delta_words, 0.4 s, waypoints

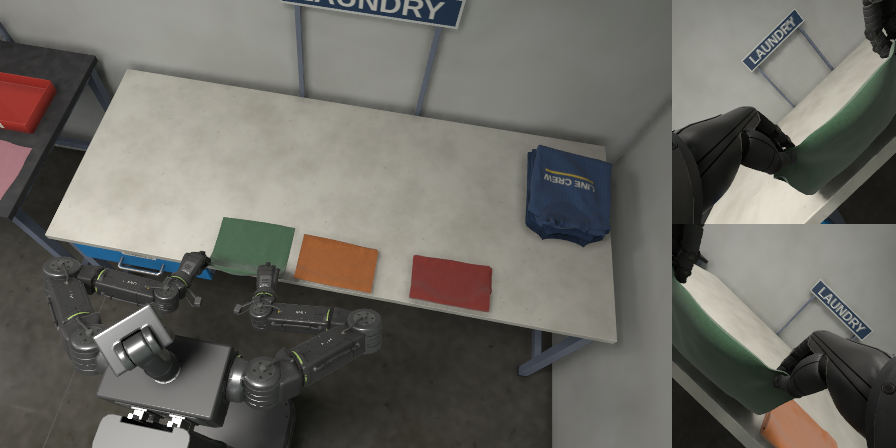R -188 1514 592, 0 87 48, 1 -48 87, 1, tips 11 33 104, 14 48 106, 3 46 105, -11 40 102, -23 42 92. L -379 1513 627, 17 88 45, -31 48 -82, 0, tips 14 -32 104, 18 -45 106, 3 -42 104, -11 -38 103, -24 -40 92. Base. Camera 2467, 2 89 45, 100 -2 0

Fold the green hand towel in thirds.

R right 2 down 1 away 2 tipnear 2 close 1t505527486i502483493m501492496r500500500l500500500 L left 2 down 1 away 4 tipnear 1 tipleft 1t503470485i497519491m501506497r500500500l500500500 B500500500
